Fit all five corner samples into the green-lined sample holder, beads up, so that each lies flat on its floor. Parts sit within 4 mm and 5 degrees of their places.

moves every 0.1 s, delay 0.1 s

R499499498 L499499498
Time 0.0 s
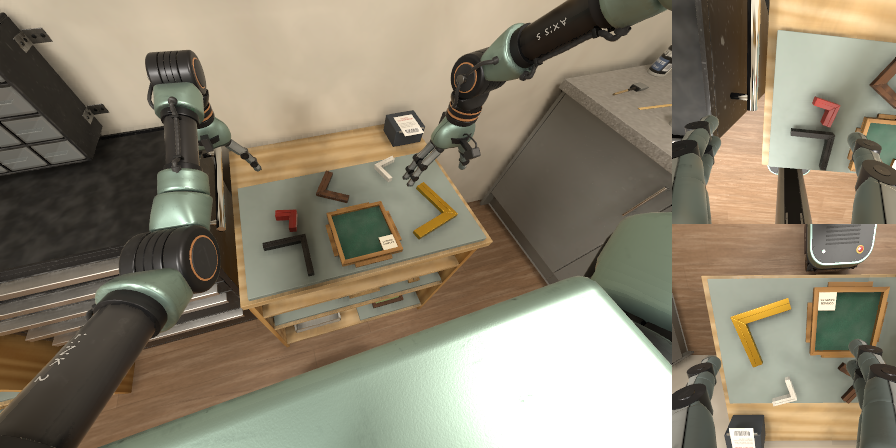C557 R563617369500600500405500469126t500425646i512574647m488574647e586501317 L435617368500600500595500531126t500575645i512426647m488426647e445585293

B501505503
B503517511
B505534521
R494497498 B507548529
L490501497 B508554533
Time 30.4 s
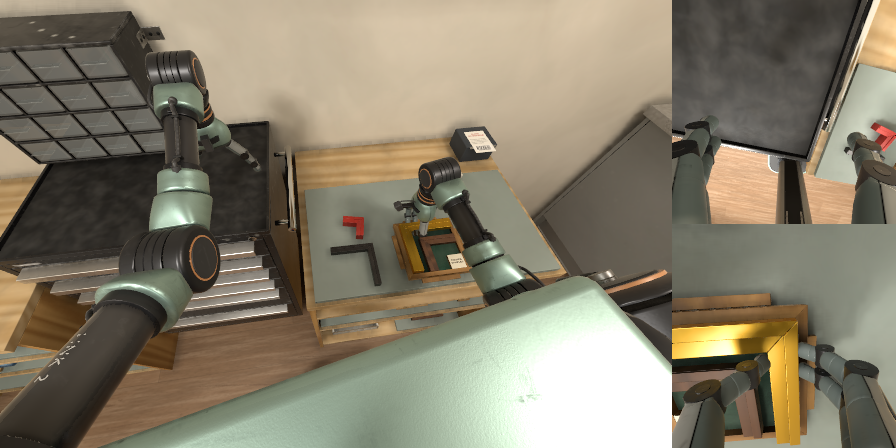C557 R561669363500600505486495599024t500478645i512520646m488520646e585619285 L435617368500600500595500531126t500575645i512426647m488426647e445585293

hold
hold
hold
Rt500517494i500487496m500487496
Rt500506499i500495499m500495499
Rt500499500i500501500m500501500
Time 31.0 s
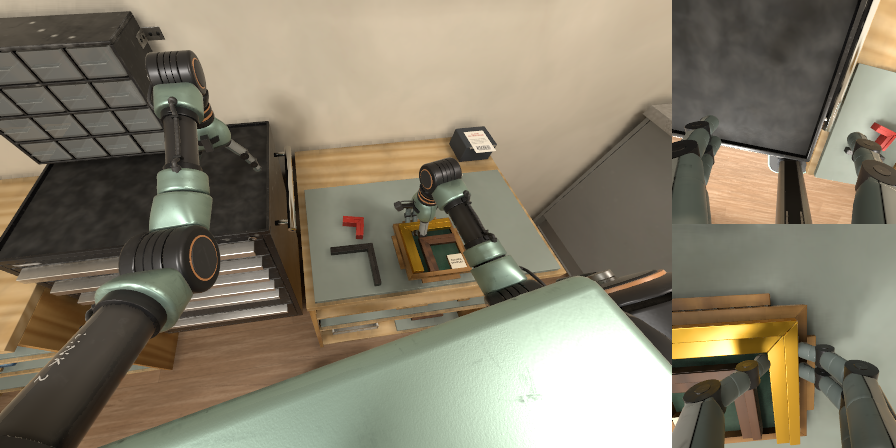C557 R561669364500600505486495599024t500478645i512520646m488520646e585619285 L435617368500600500595500531126t500575645i512426647m488426647e445585293

Rt500498500i500502500m500502500
Rt500498499i500503500m500503500
Rt500497500i500504500m500504500
Rt500497500
Rt500498500i500504500m500504500
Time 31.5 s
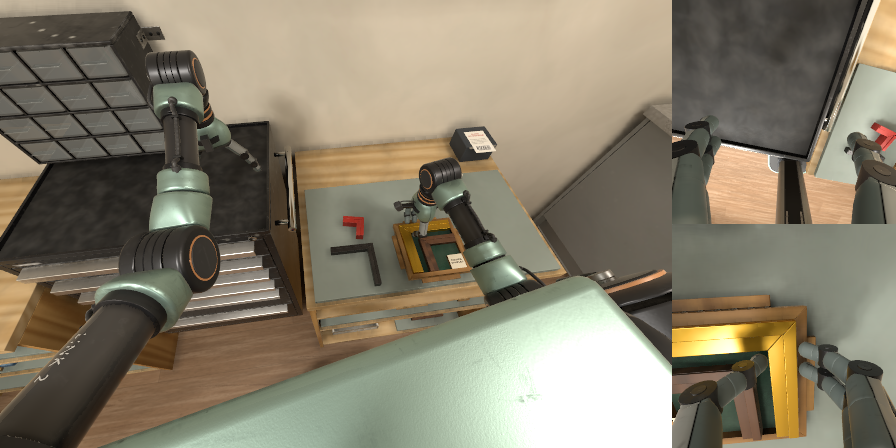C557 R561669364500600505486495599032t500474645i512524646m488524647e585619285 L435617368500600500595500531126t500575645i512426647m488426647e445585293

hold
Rt500499500
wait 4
R497491496500504500500
R492484494500510500500t500502500i500498500m500498500
R485483490501520500500t500505499i500496499m500495499
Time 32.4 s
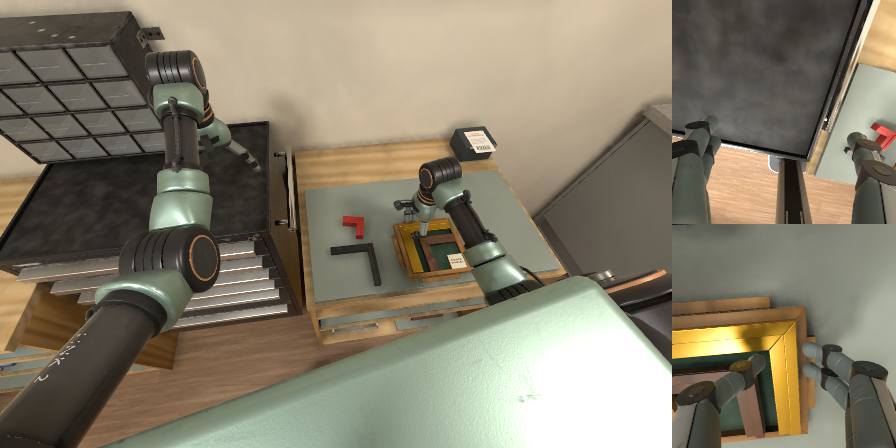C557 R561667363500600505490495599037t500472645i512527646m488527647e585619285 L435617368500600500595500531126t500575645i512426647m488426647e445585293

R477487485501529499500t500502500i500498500m500498500
R471491481500537499500t500506499i500495499m500495499
R468494480500542499500t500499501i500500501m500501501
R467496479501544499500
R467498479501544499500
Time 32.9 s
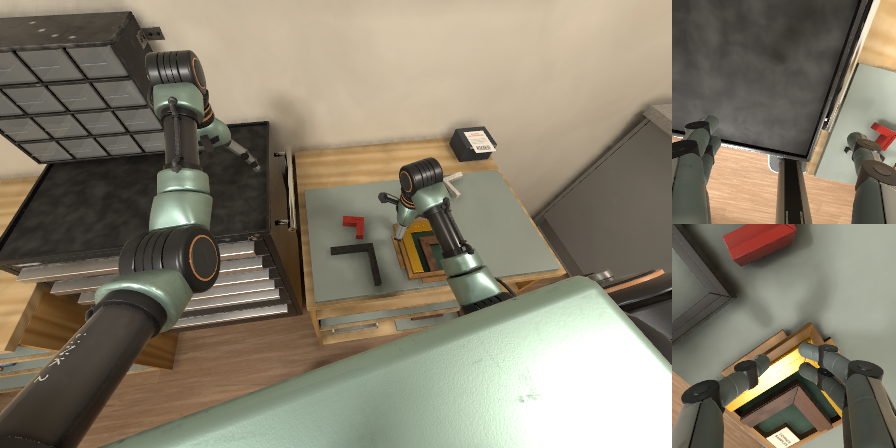C557 R548663355504600505547494588030t500476645i512523646m488523647e575623281 L435617368500600500595500531126t500575645i512426647m488426647e445585293

R466499478501545500500i500501500m500501500
R468501479501544500500
R470502480501540499500
R474503483501534499500
R481502488501525499500
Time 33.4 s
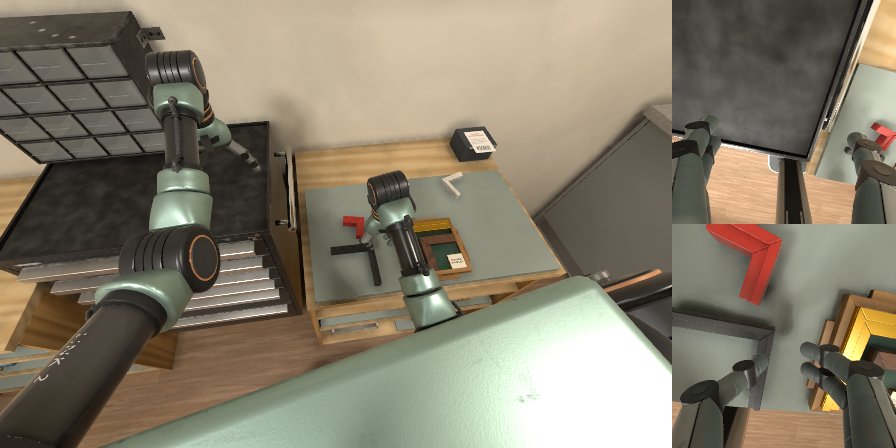C557 R532663345508600502594492533033t500475645i512525647m488525647e553627272 L435617368500600500595500531126t500575645i512426647m488426647e445584293

R489501492501516500500
R495500496501507500500
hold
hold
hold
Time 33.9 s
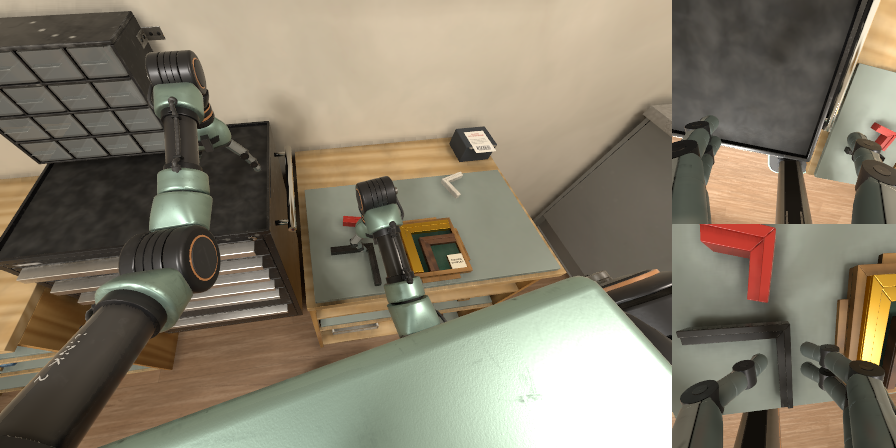C557 R528664342509600502599491513033t500475645i512525647m488525647e544627268 L435617368500600500595500531126t500575645i512426647m488426647e445585293

hold
hold
R501499500
R501500500
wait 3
R500504499
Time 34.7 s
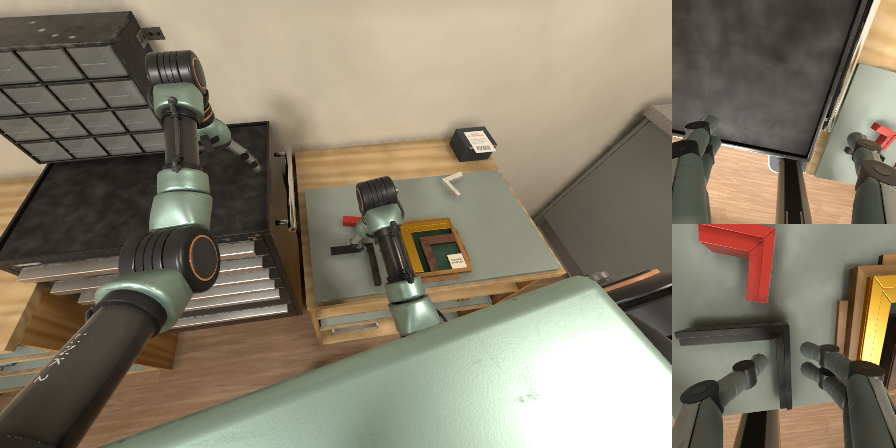C557 R528664343509600502599491513033t500475645i512525647m488525647e545627268 L435617368500600500595500531126t500575645i512426647m488426647e445585293

R500509499i500499500m500499500
R501513500t500505499i500496499m500495499
R501515500t500503500i500496500m500496500
R500514499t500504499i500497499m500497499
R500510499t500511496i500491497m500491497
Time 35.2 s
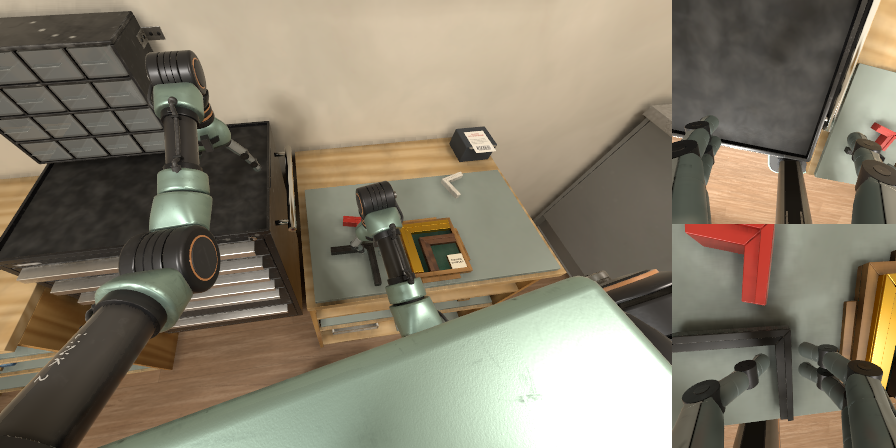C557 R528669343509600501599491513027t500477645i512522646m488522646e546627267 L435617368500600500595500531126t500575645i512426647m488426647e445585293

R500504499t500503500i500498500m500498500
R500501499t500509497i500493498m500493498
Rt500498501i500502501m500501501
Rt500504499i500497499m500496499
Rt500511496i500491497m500491497
Rt500519492i500485495m500485495
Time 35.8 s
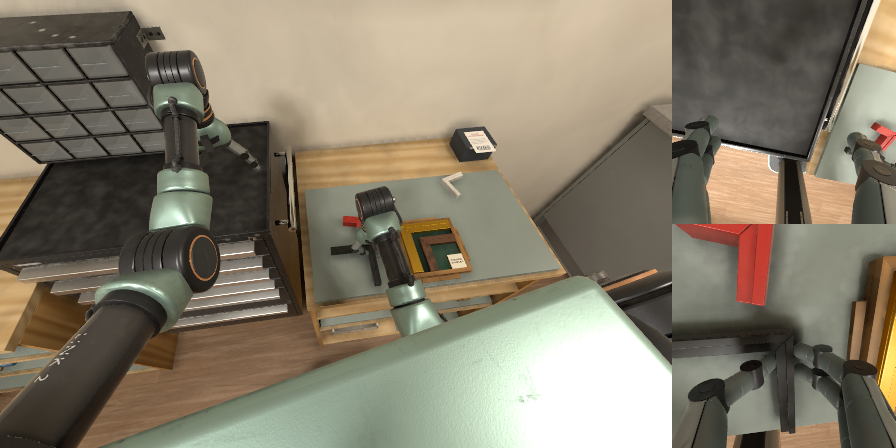C557 R528672343509600502599491513016t500484644i512517645m488517645e547627267 L435617368500600500595500531126t500575645i512426647m488426647e445585293

Rm500486495
Rt500518492i500485495m500485495
Rm500484494
hold
Ri500485494
hold
R500498499
R500492499
R500484500
R503478501500496500500
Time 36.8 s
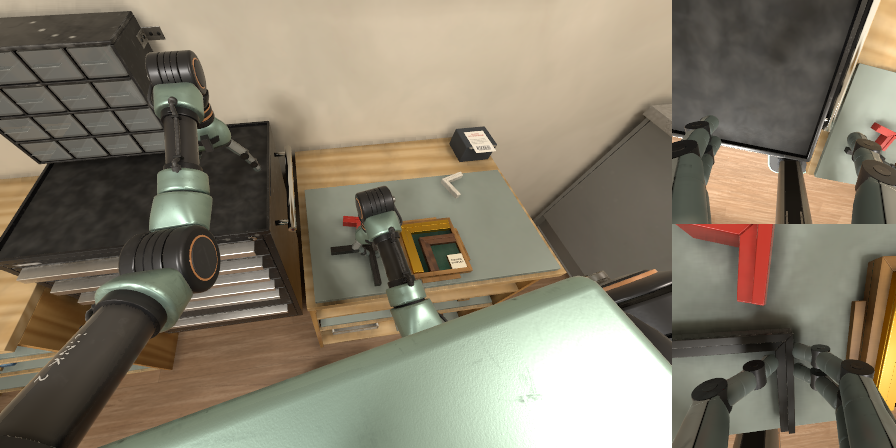C557 R528671343509600502599491513012t500486644i512515645m488515645e546627267 L435617368500600500595500531126t500575645i512426647m488426647e445585293

R509477502500490500500
R518481505500480500500
R525486508500471500500
R532491510499463500500
R537494512500458500500
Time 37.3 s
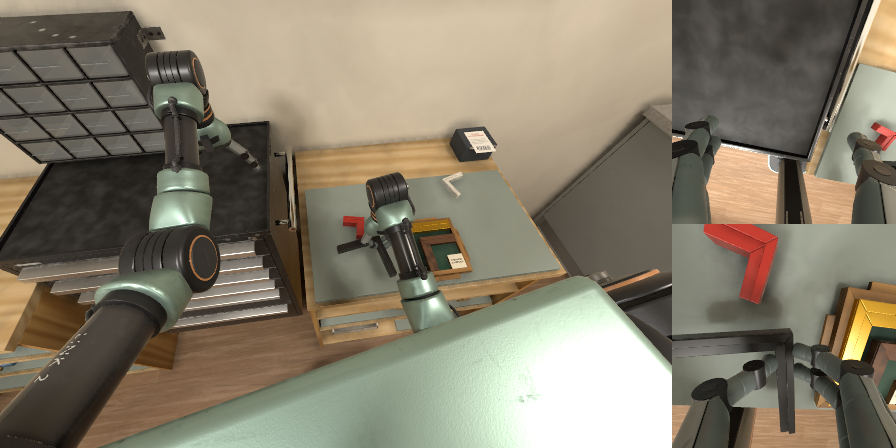C557 R534662345508600504592491537012t500486644i512515645m488515645e553627271 L435617368500600500595500531126t500575645i512426647m488426647e445585293

R539497513500456500500
R539498513500456500500
R539500513500455500500
R538502513500455500500
R534504511500460500500
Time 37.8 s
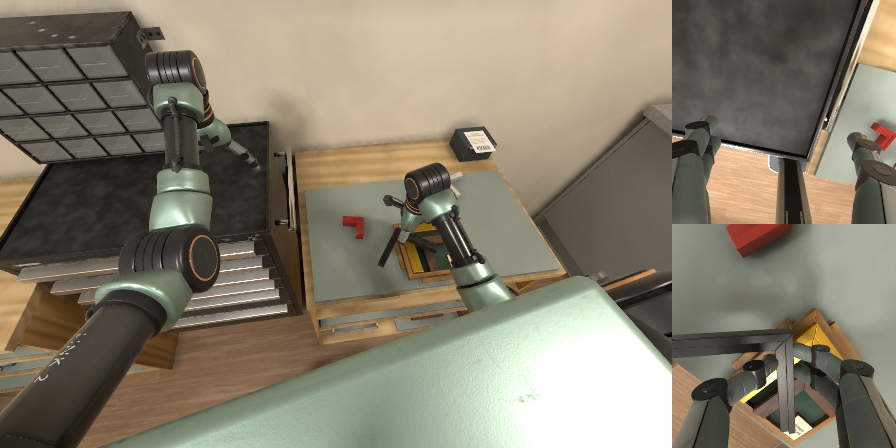C557 R554661352503600508540491591012t500486644i512515645m488515645e582622277 L435617368500600500595500531126t500575645i512426647m488426647e445585293

R530505510500465501500
R521506506500474501500
R513506503501484500500
R505503501
hold
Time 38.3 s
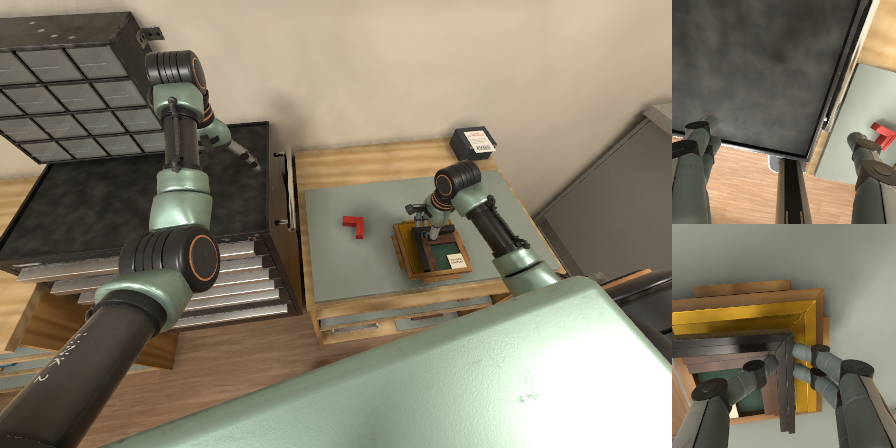C557 R567664357498600508487491599012t500486644i512515645m488515645e598614279 L435617368500600500595500531126t500575645i512426647m488426647e445585293

R499498499500500500500
hold
hold
R500499499
R500499499500501500500
hold
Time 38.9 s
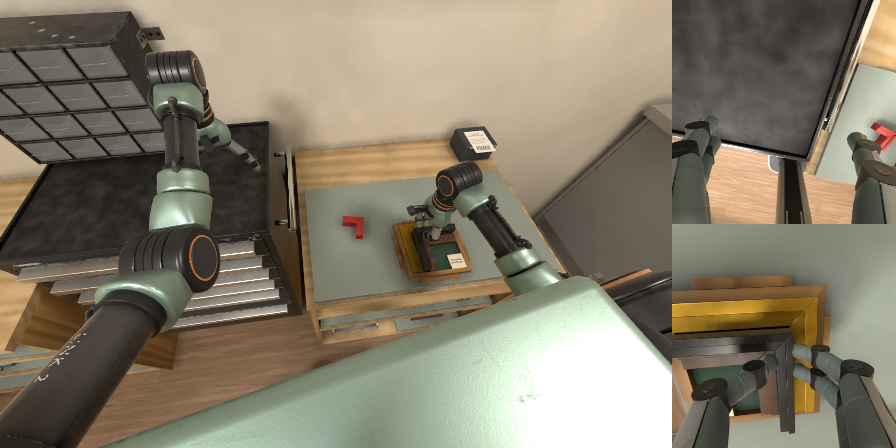C557 R567665357498600509486491599012t500486644i512515645m488515645e599614279 L435617368500600500595500531126t500575645i512426647m488426647e445585293

R500499499500499500500
hold
hold
hold
R499499498
R499500498
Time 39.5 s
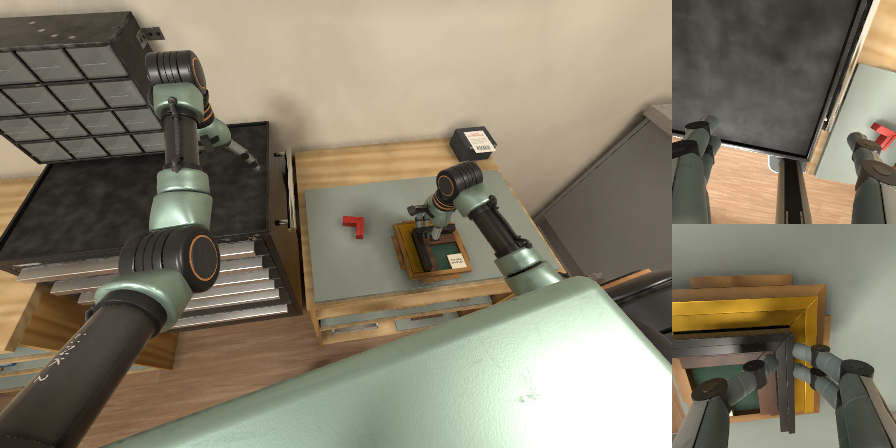C557 R567665358498600508485491599012t500486644i512515645m488515645e599614279 L435617368500600500595500531126t500575645i512426647m488426647e445585293

R499501498
R500502499
R500502499
R499502499
R499502499
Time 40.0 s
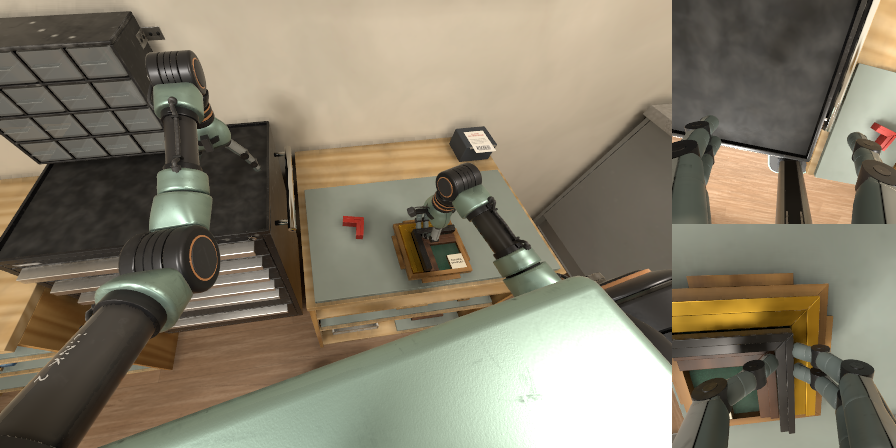C557 R567666358498600508485491599012t500486644i512515645m488515645e598614279 L435617368500600500595500531126t500575645i512426647m488426647e445585293

R499502499
R499501499
hold
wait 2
Rt500509496i500492497m500492497
Rt500501500i500499500m500499500
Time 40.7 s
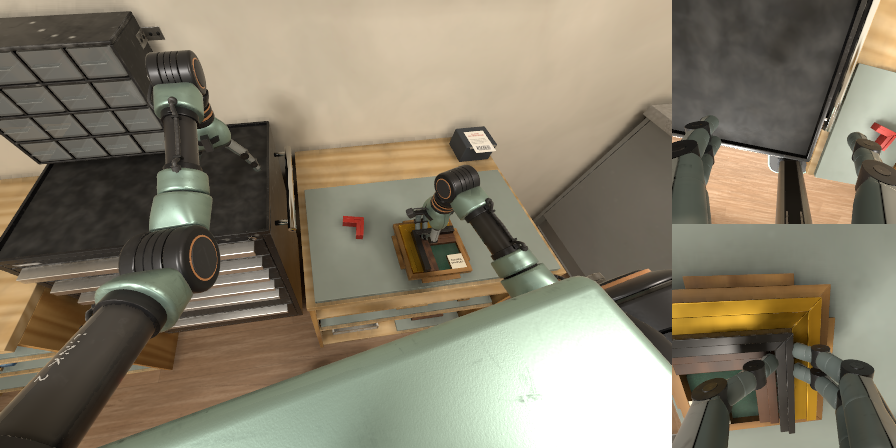C557 R567668358498600508485491599012t500486644i512515645m488515645e597615278 L435617368500600500595500531126t500575645i512426647m488426647e445585293

Rt500499500i500501500m500501500
Rt500498500i500503500m500503500
Rt500497500i500504500m500504500
Ri500504500m500504500
Rt500497500m500504500
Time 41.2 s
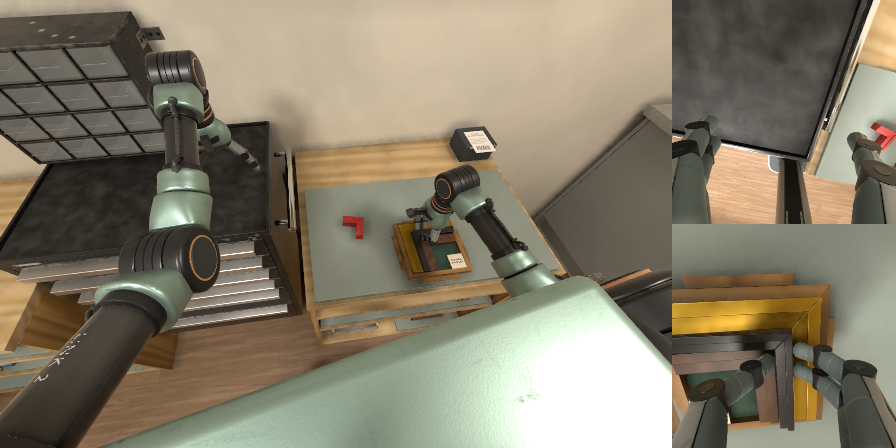C557 R567667358498600508485491599018t500482644i512518646m488518646e597615278 L435617368500600500595500531126t500575645i512426647m488426647e445585293

Rt500496500i500503500
Rt500496501i500502501m500503501
Ri500502501
Rt500498501
Rt500498501
Rt500498501
R500499499t500497501
R500497499
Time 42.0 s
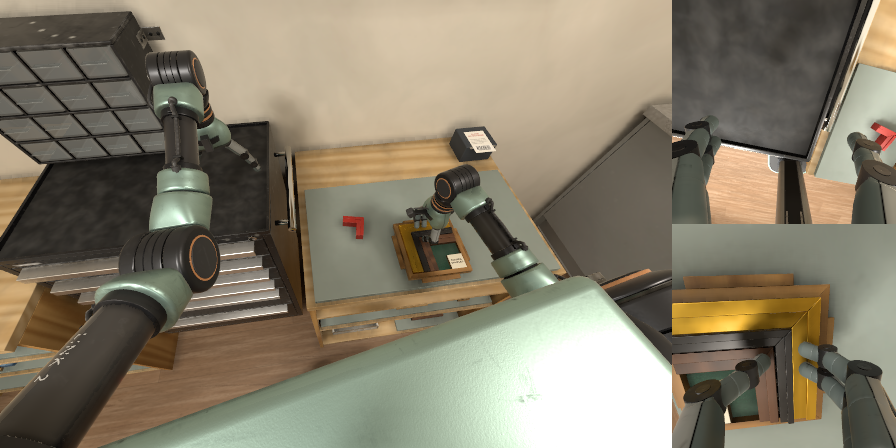C557 R567667358498600508485491599028t500478645i512523647m488523647e597615279 L435617368500600500595500531126t500575645i512426647m488426647e445585293

R499493499t500497500
R499490499t500499500
R499488499
R500490498t500501500
R499492499
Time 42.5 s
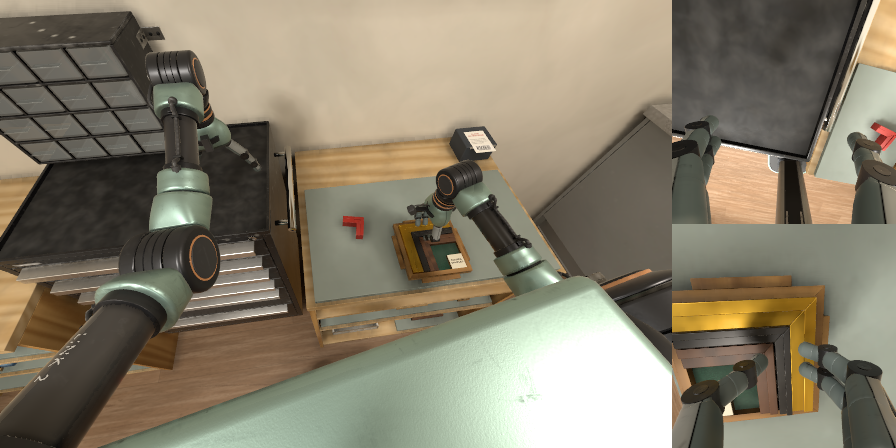C557 R567664358498600508485491599031t500475646i512523647m488523647e598614279 L435617368500600500595500531126t500575645i512426647m488426647e445585293

R500495499
hold
hold
hold
B499497503
B494490510
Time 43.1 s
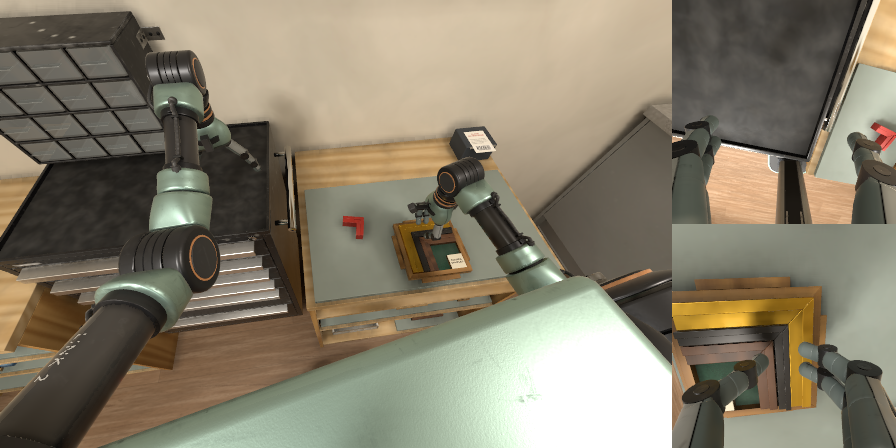C557 R567662358498600508485491599030t500476646i512523647m488523647e599613280 L435617368500600500595500531126t500575645i512426647m488426647e445584293

B487478520
R502499498500500500500 B481465531
B476455540
R504500498 B472447547
B469443551
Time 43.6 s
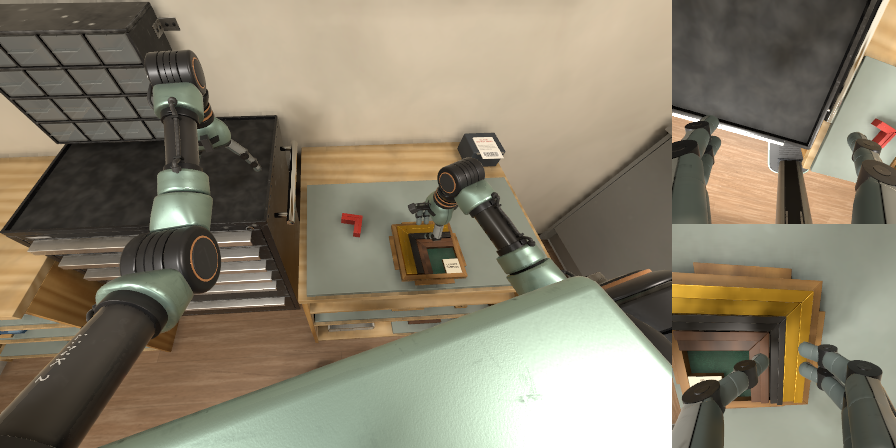C557 R568662357498600508485492599030t500476646i512523647m488523647e599613279 L436617367500600500595500531126t500575645i512426647m488426647e444585295

B469441553
B470442553
B471444550
B475452544
B479461536
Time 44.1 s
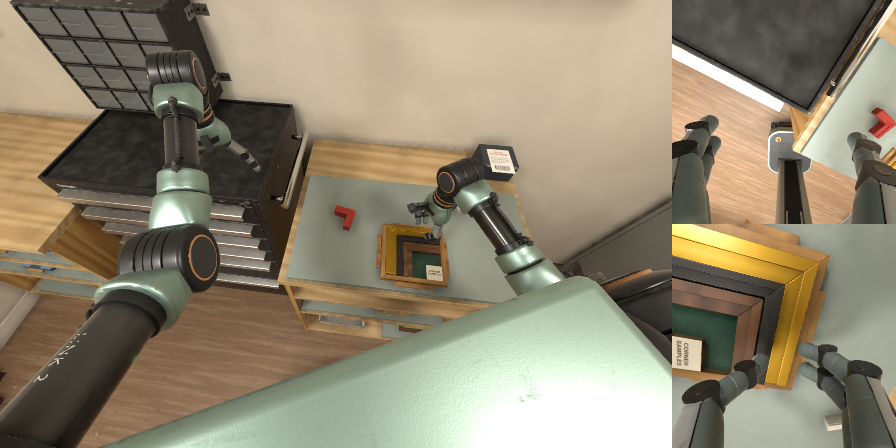C556 R567662358498600508485492599030t500476646i512523647m488523647e599613280 L435617368500600500595500531126t500575645i512426647m488426647e445584294

B484472526
B490483515
hold
hold
hold
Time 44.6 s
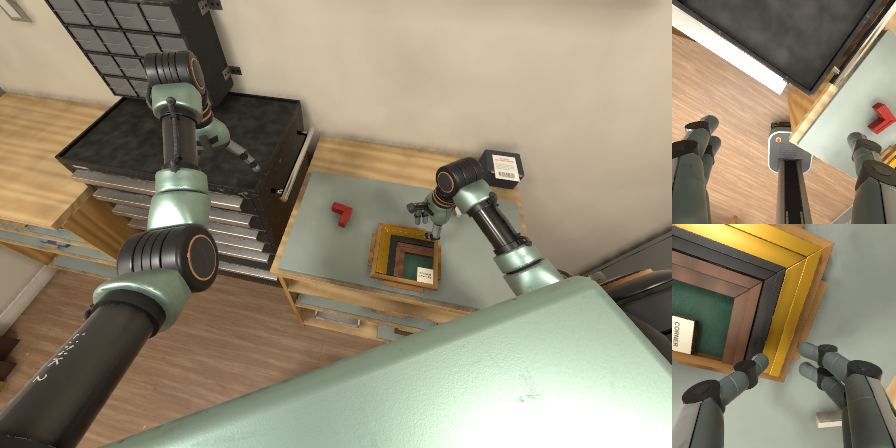C556 R566662358498600508485492599030t500476646i512523647m488523647e597614280 L434617368500600500595500531126t500575645i512426647m488426647e443584293

hold
hold
hold
hold
hold
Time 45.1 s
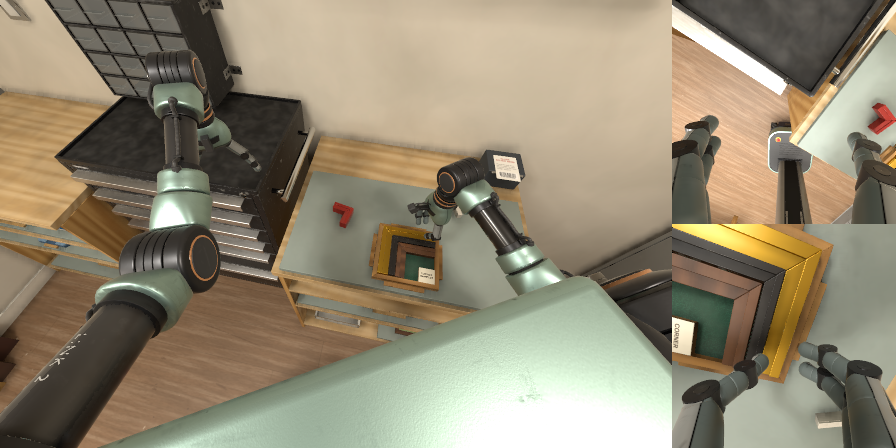C557 R567662358498600508485492599030t500476646i512523647m488523647e599613280 L435616368500600500595500531126t500575645i512426647m488426647e445585293

hold
hold
R504499503t500499500i500501500m500501500
R511499509
R521498520500501500500
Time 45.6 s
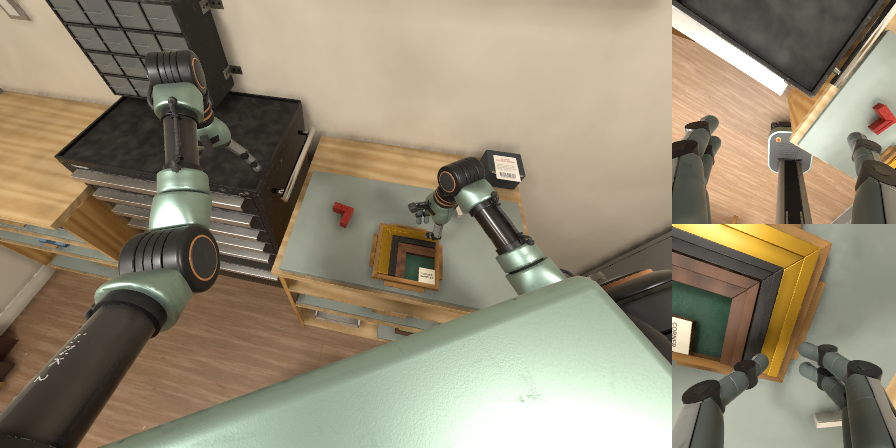C557 R568663359498600508485492599031t500475646i512523647m488523647e599613280 L435617368500600500595500531126t500575645i512426647m488426647e445584293

R530498530
R538499538501501500500
R543500542501502500500
R546500545501502499500
R544500544
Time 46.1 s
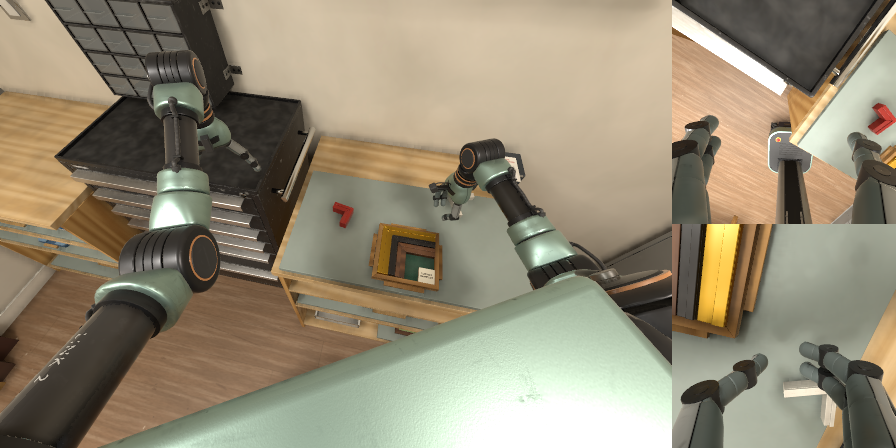C557 R586663377498600508488492599032t500475646i512524647m488524647e601607291 L435617368500600500595500531126t500575645i512426647m488426647e445585293

R540501540501501499500
R535501534
R524501523501501499500
R515500515
R506499505
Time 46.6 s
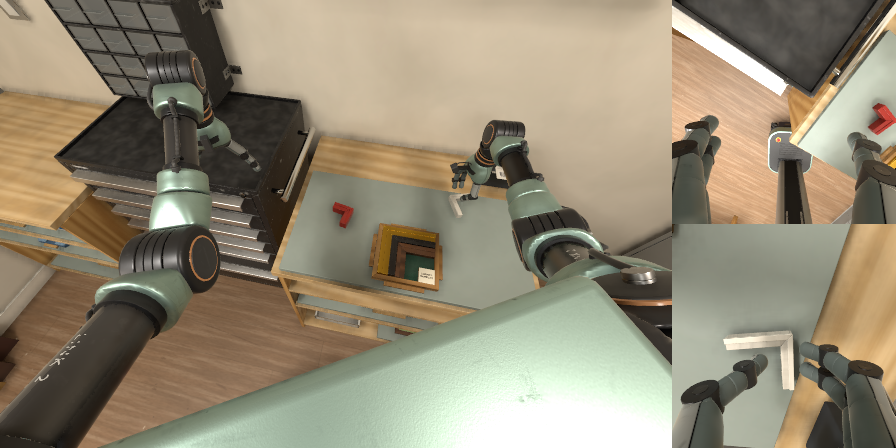C557 R604664394498600508489491599032t500475646i512524647m488524647e594598309 L435617368500600500595500531126t500575645i512426647m488426647e445585293

R502498501
hold
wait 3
R499498498
hold
hold
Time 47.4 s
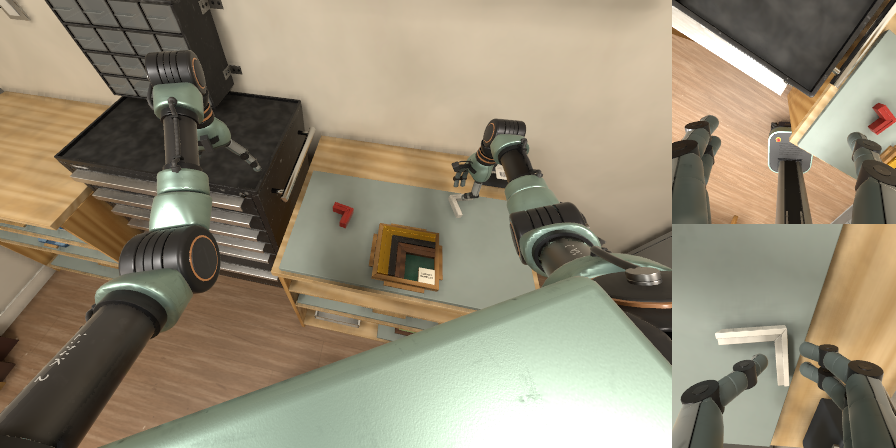C557 R605664396499600509489491599032t500475646i512524647m488524647e593596312 L435617368500600500595500531126t500575645i512426647m488426647e445585293

hold
R500503498
R500508497t500501500m500499500
R499513497t500506498i500496499m500495499
R499514498t500504500i500497500m500496500
R499513499t500503499i500497499m500497499
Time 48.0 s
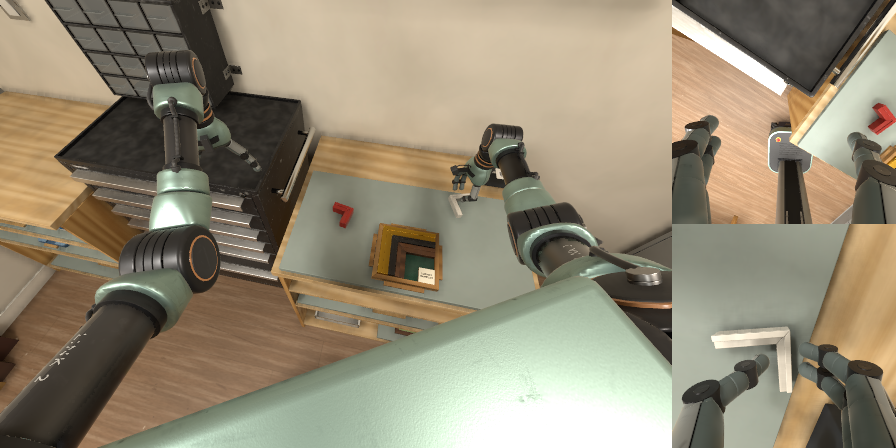C557 R605669395499600509489491599027t500478645i512522646m488521646e592597312 L435617368500600500595500531126t500575645i512426647m488426647e445585293

R499509499t500510497i500492498m500492498
R499504498t500501500i500499500m500498500
Rt500508497i500494498m500493498
Rt500510497i500492498m500491498
Rt500513495i500490497m500489496
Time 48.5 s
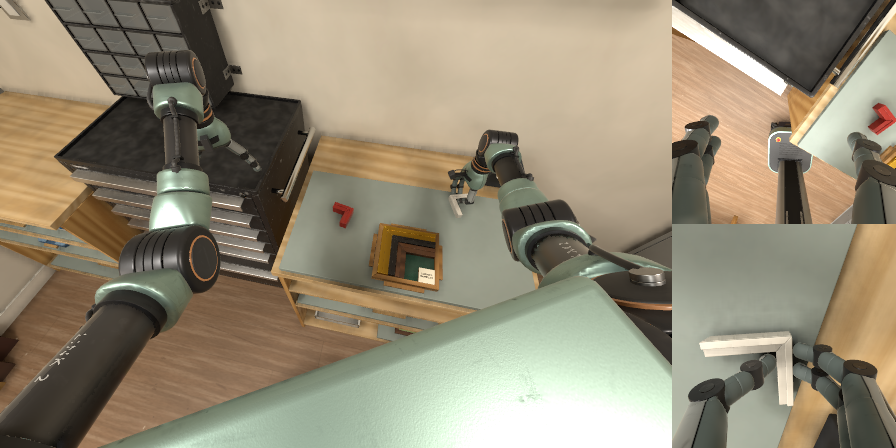C557 R605672395499600509489491599013t500485643i512516645m488515645e590596313 L435617368500600500595500531126t500575645i512426647m488426647e445585293

R500499498t500516493i500487496m500487495
Ri500487495m500487494
Rt500517492i500486495m500485494
Ri500486495
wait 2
R499490498
R499482497
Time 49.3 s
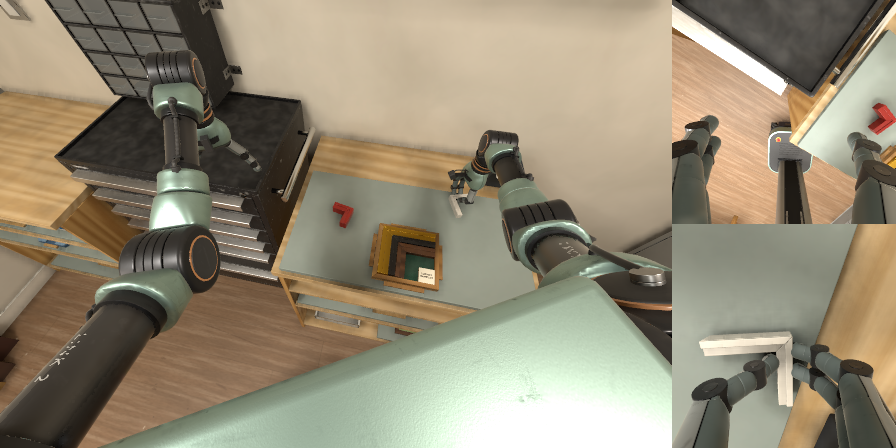C557 R605673395499600509489491599010t500487643i512514645m488514645e590596314 L435617368500600500595500531126t500575645i512426647m488426647e445585293

R496476493500501500500
R490475486500502500500
R481480476500504500500
R473485466500505500500
R465491456500506500500
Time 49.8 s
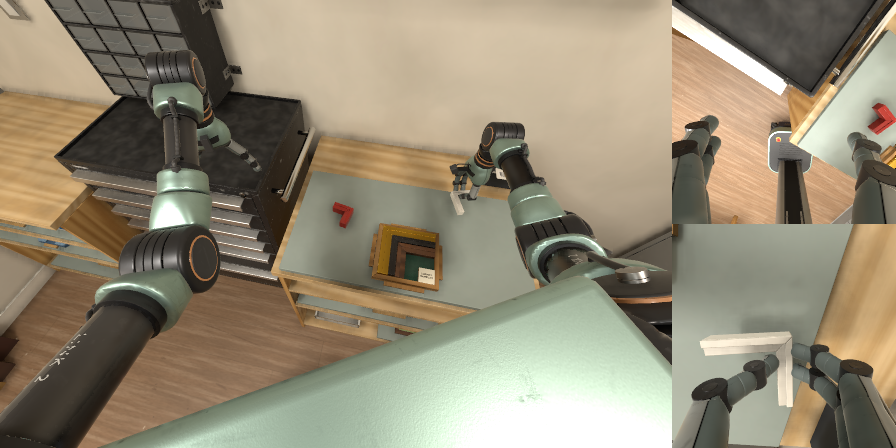C557 R601663391500600509492491599010t500487643i512514645m488514645e596600305 L435617368500600500595500531126t500575645i512426647m488426647e445585293

R460493451500507501500
R456496445500508501500
R455497444500508501500
R454500443499508501500
R455502445499508501500
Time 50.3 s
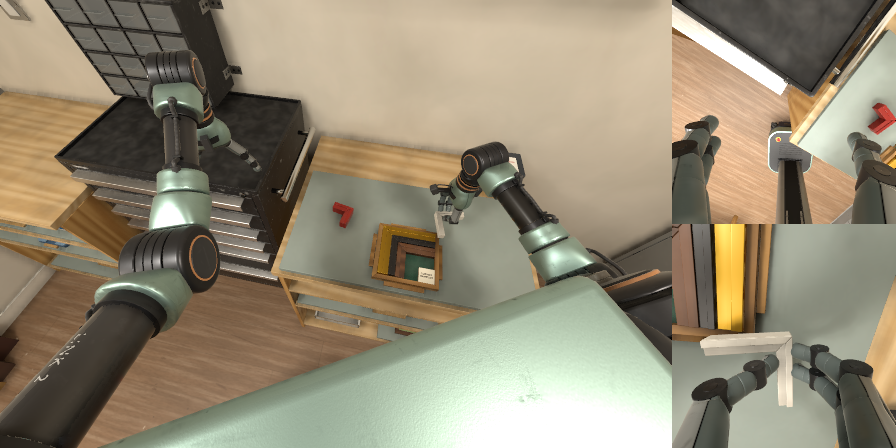C557 R582660366501600510504490599010t500487643i512514645m488514645e607606284 L435617368500600500595500531126t500575645i512426647m488426647e445585293

R457504447499508501500
R462505453500507501500
R472506465500505501500
R481509476500504500500
R490507489
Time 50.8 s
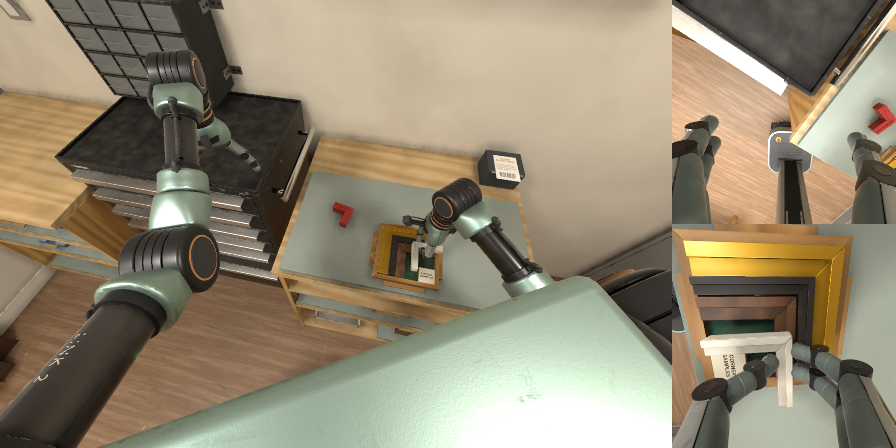C557 R563662343501600510516490598010t500487643i512514645m488514645e601615268 L435617368500600500595500531126t500575645i512426647m488426647e445584293

hold
R499500499
hold
hold
hold
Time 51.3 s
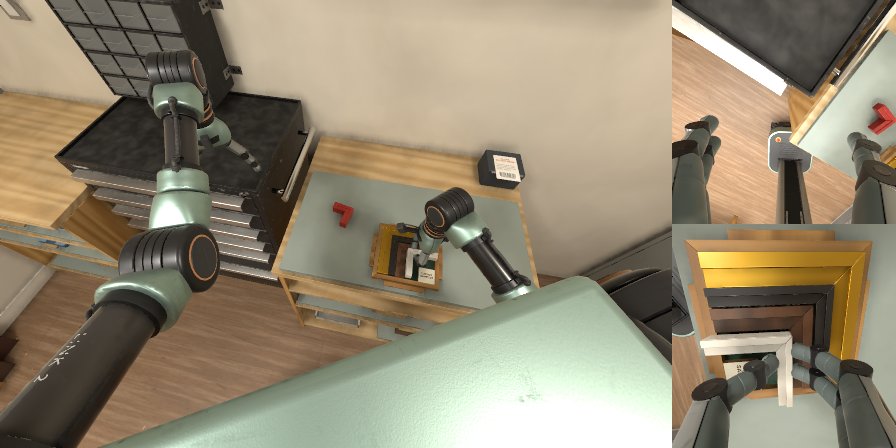C557 R560665339501600509519491598010t500487643i512514645m488514645e597618264 L435617368500600500595500531126t500575645i512426647m488426647e445584293

hold
R501500498
R501501498
R501502499
R500503499
R499504499
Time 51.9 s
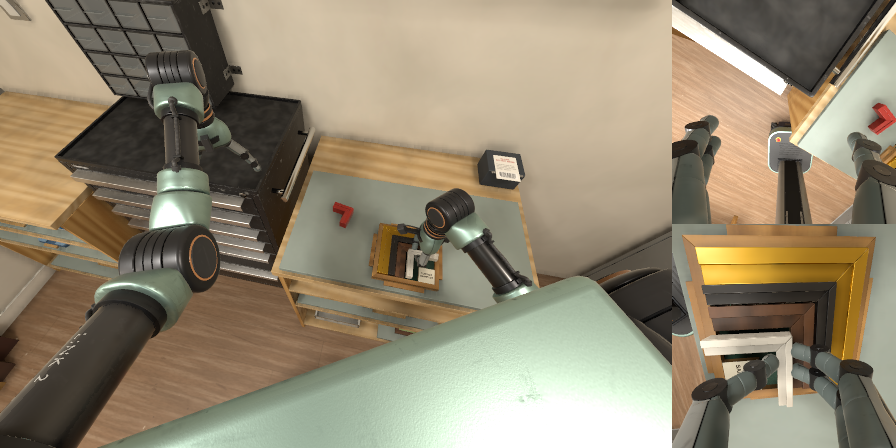C557 R560666339501600509519491598010t500487643i512514645m488514645e598617264 L435617368500600500595500531126t500575645i512426647m488426647e445584293

R499503499
R498501501
R498500501
hold
hold
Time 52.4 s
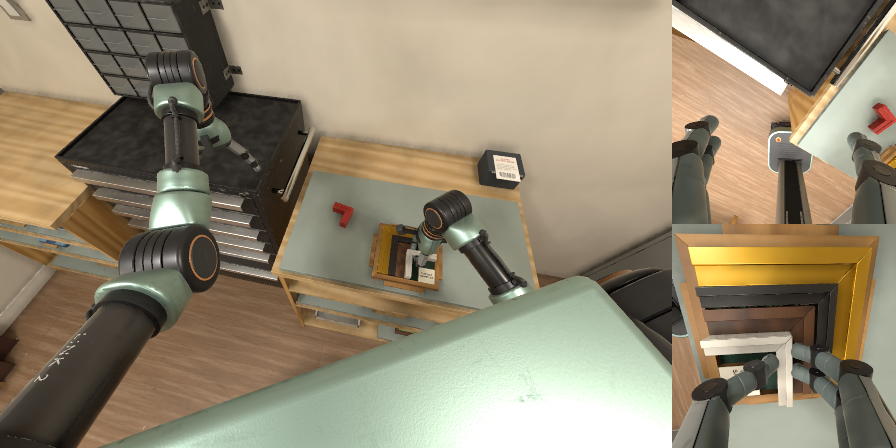C557 R560667340501600509518491598010t500487643i512514645m488514645e596618264 L435617368500600500595500531126t500575645i512426647m488426647e445584293

R499500499
R499501499
hold
Ri500485494m500486495
hold
hold
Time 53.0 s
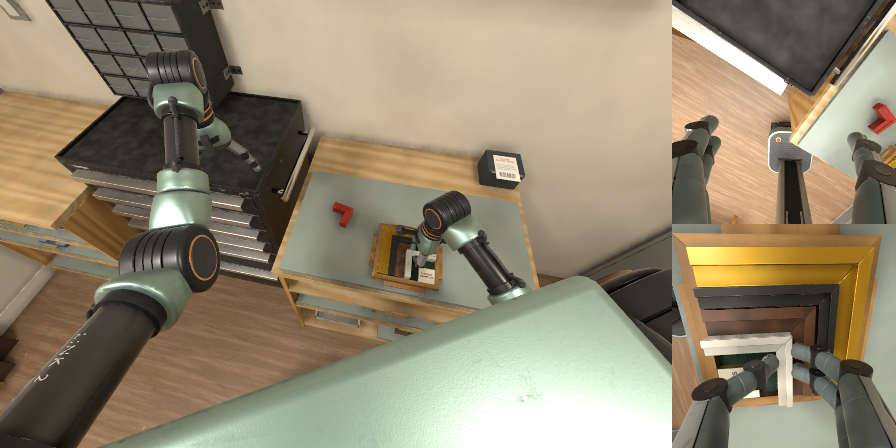C557 R560668340501600509519491598010t500486643i512514645m488514645e595619264 L435617368500600500595500531126t500575645i512426647m488426647e445584293

Rt500512495i500490496m500491496
Rt500503499i500498499m500498499
Rt500499500i500501500m500501500
R500499499t500498500i500502500m500502500
Rt500498500i500502500m500502500
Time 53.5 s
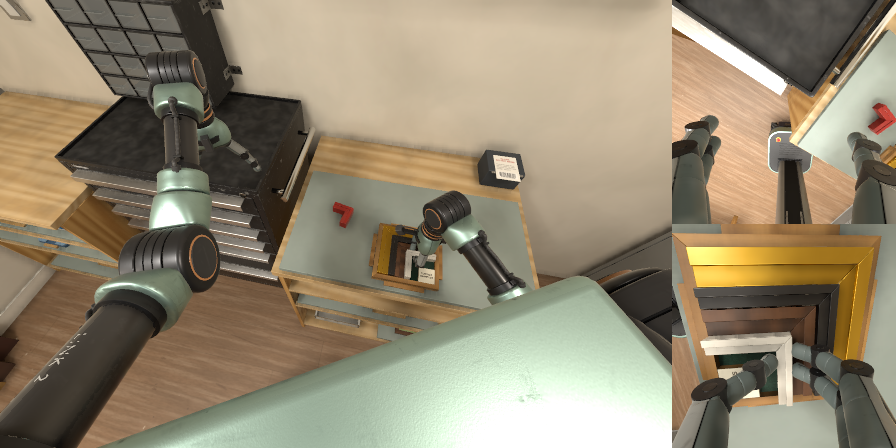C557 R560668340501600509518491598013t500485644i512515645m488515646e595619264 L435617368500600500595500531126t500575645i512426647m488426647e445584293

hold
hold
R499498498t500498500i500502500m500502500
R499498497t500497501i500502501m500503501
Rt500497501i500503501m500503501
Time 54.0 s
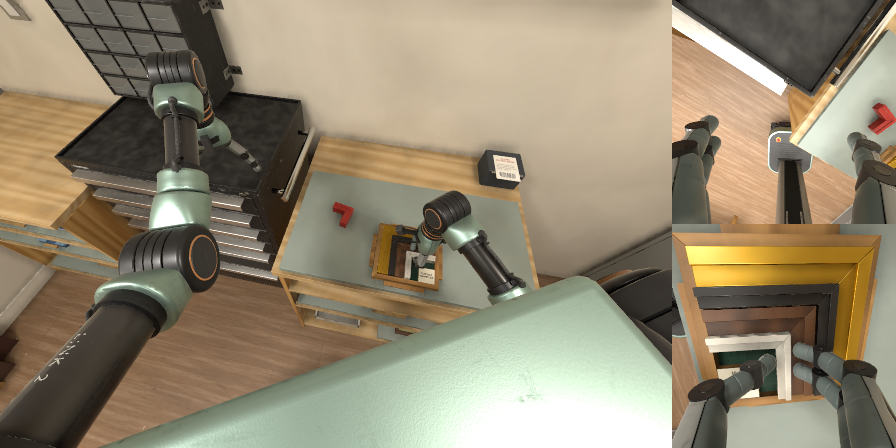C557 R560668340501600509518491598017t500483644i512517645m488517646e596619264 L435617368500600500595500531126t500575645i512426647m488426647e445584293

Rt500497502
R500499499t500498501
Rm500501500
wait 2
R497495501500503500500
R492489504500507500500t500498500i500502500m500502500
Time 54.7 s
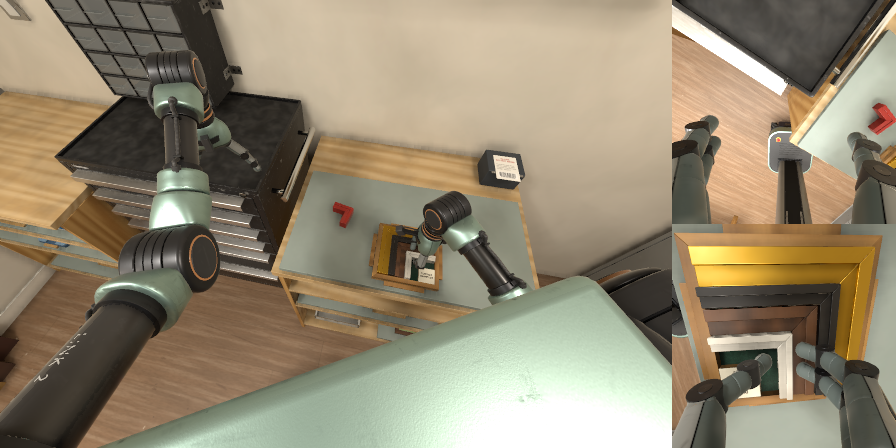C557 R560668339501600509519491598024t500479645i512520646m488520647e596619264 L435617368500600500595500531126t500575645i512426647m488426647e445584293

R483487510500516500500t500493500i500507500m500507500
R475490516500525500500
R467493522500533500500
R462495525500539500500
R459496527500542500500
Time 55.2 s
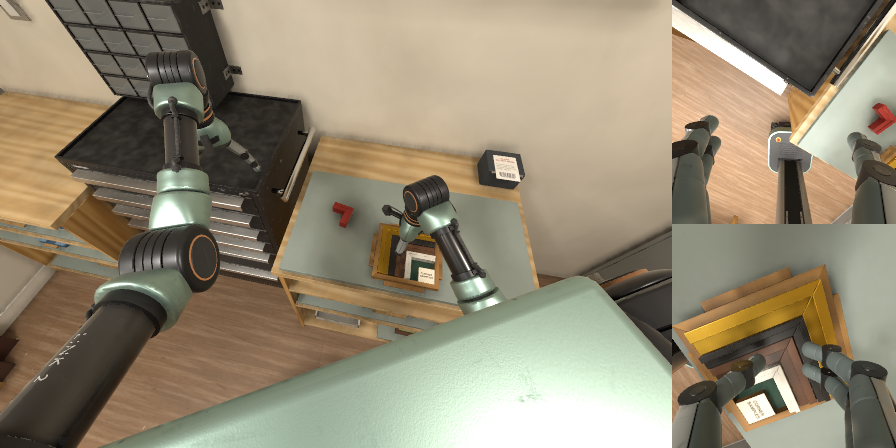C557 R548664347504600508556491583037t500472645i512527646m488527647e579625270 L435617368500600500595500531126t500575645i512426647m488426647e445584293

R459497527500543500500
R459497528500542501500
R459497528500543501500
R460497528500543500500
R460497528500543500500
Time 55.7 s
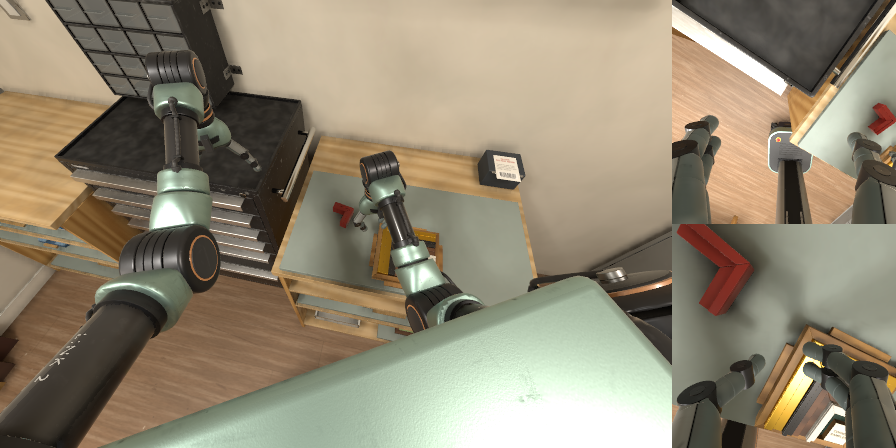C557 R528663362507600502597492522038t500472645i512527646m488527647e550623285 L435617368500600500595500531126t500575645i512426647m488426647e445585293

R462497526501540500500
R467498523501535500500
R475498517500527501500
R484498511500518501500
R493499504501509501500
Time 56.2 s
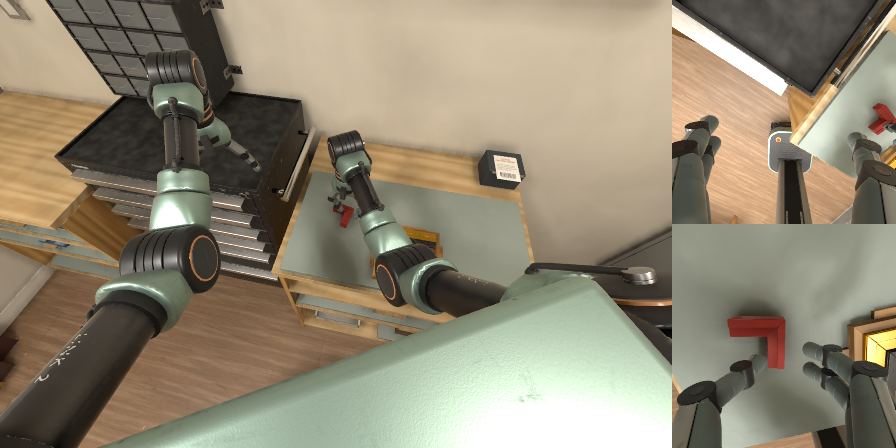C557 R511662373507600496593492463038t500472645i512527646m488527647e536613300 L435617368500600500595500531126t500575645i512426647m488426647e446585293

hold
R500499499
R500499499500500500500
hold
hold
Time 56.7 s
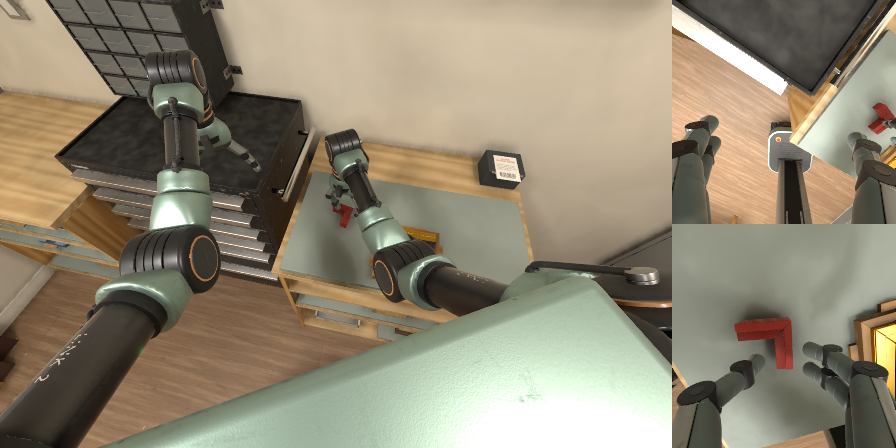C557 R510662374507600497591493458038t500472645i512527646m488527647e534611302 L435617368500600500595500531126t500575645i512426647m488426647e445585293

hold
hold
R501499498
R502499498
hold
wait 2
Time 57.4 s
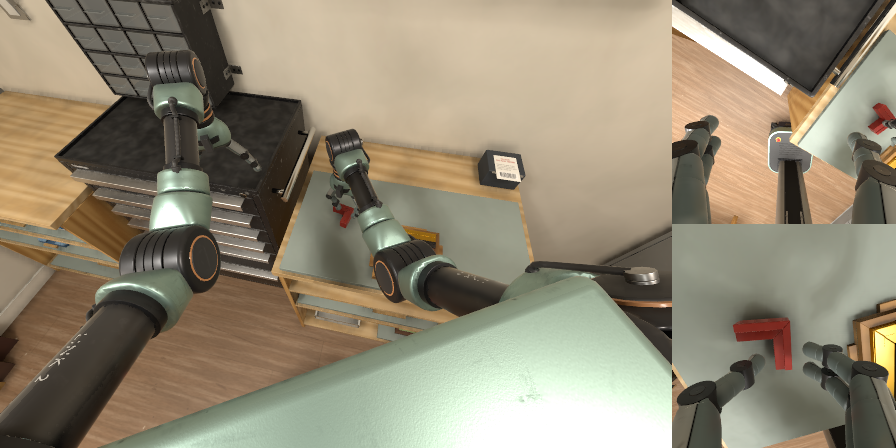C557 R510662374507600497591493458038t500472645i512527646m488527647e535612302 L435617368500600500595500531126t500575645i512426647m488426647e445585293

R500504500
R500509500t500503500i500497500m500497500
R500514500t500506498i500496499m500495499
R500515500t500503500i500497500m500497500
R500513499t500503500m500498500
